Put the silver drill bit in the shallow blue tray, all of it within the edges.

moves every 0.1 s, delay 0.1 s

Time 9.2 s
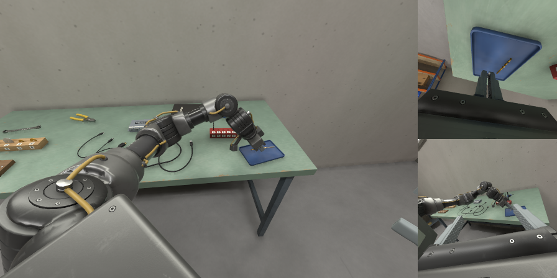C539 R580561287446507584584508554110e640595186 L560626388558580518471500596006e462585366

L499518500500500501500
L499516500
L500513500
L500510500
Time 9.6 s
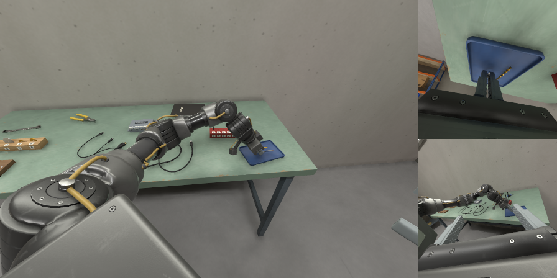C539 R580561287446507584584508554110e640595186 L560632388557580518471500596006e462588365

L500505500
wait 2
L500500500
hold
L500500500499500500511
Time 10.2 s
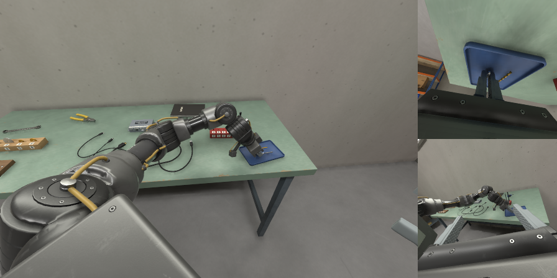C539 R580561287446507584584508554110e640595186 L560634388557580518471499596006e461590365

hold
hold
hold
L499494500
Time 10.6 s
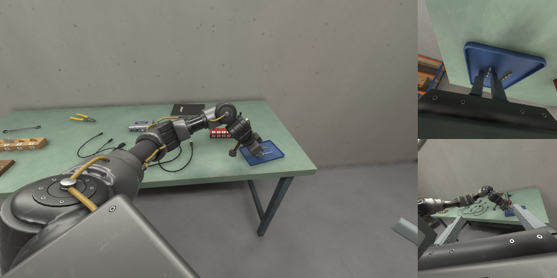C539 R580561287446507584584508554110e640595186 L560634388557580517471500596017e461589365

L498485499
L495472499500500500510
L491462497e493469511
L488457496501500500520e489459513
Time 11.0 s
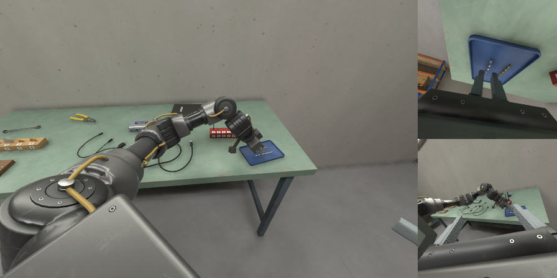C539 R580561287446507584584508554110e640595186 L558627388557580517471500596017e461587366

L487459496e486456512
L489467496500500500504e489464508
L492477498e493473505
L495487499e495483503
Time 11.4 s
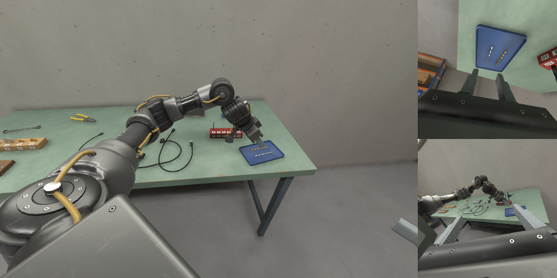C539 R580561287446507584584508554110e640595186 L554613386557580518470499595040e456572370

hold
L499498500
hold
hold
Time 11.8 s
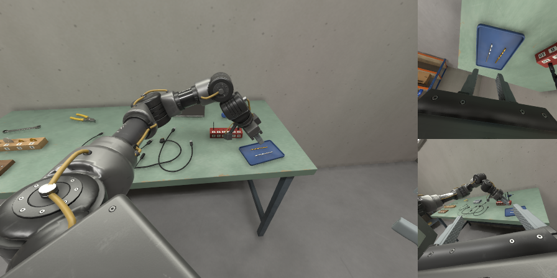C539 R580561287446507584584508554110e640595186 L553610386557580518470500595040e455567371

hold
hold
hold
hold
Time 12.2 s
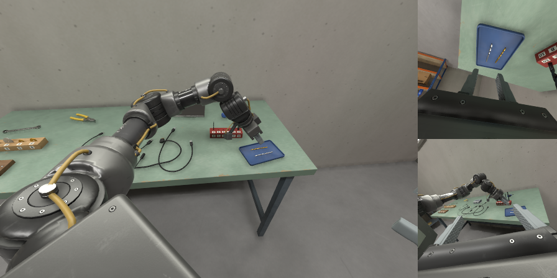C539 R580561287446507584584508554110e640595186 L553610386557580518470500596040e455567371

hold
hold
hold
hold
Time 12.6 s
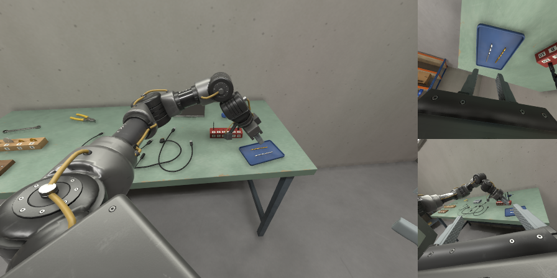C539 R580561287446507584584508554110e640595186 L553610386557580518470500596040e455567371

done
